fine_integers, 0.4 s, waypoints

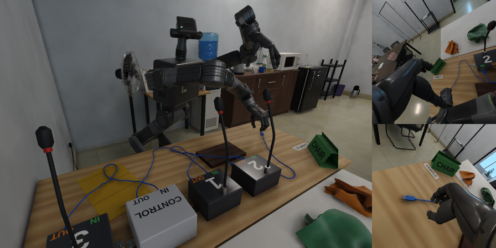R 514 87 832, 1 8 -100, 100 0 1, 29, tips 15 25 124, 21 69 125, 4 69 125, -12 69 122, -28 71 109. L 504 -23 1174, 0 0 -100, -100 0 0, 96, tips 15 12 123, 21 -106 124, 4 -106 125, -13 -107 122, -28 -104 102. Base. Camera 733 -921 1269, -53 74 -40, 81 58 0
51362,8727,83232,-21892,-21798,-994,2922,1530,2477,12419,2108,6885,12537,398,6913,12539,-1205,6926,12155,-2759,7121,10897,50369,-2316,117402,-22190,22192,-4,9600,1507,1200,12308,2108,-10565,12424,400,-10620,12530,-1253,-10689,12154,-2814,-10438,10222,0,0,0

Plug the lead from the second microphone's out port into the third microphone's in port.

52858,14865,79980,-17269,-25345,-794,2911,1520,2489,12419,2106,6949,12528,401,6907,12542,-1203,6932,12152,-2754,7127,10895,50367,-2271,117404,-22188,22193,3,9600,1507,1200,12308,2108,-10565,12424,400,-10620,12530,-1253,-10689,12155,-2814,-10437,10222,-10,4,1
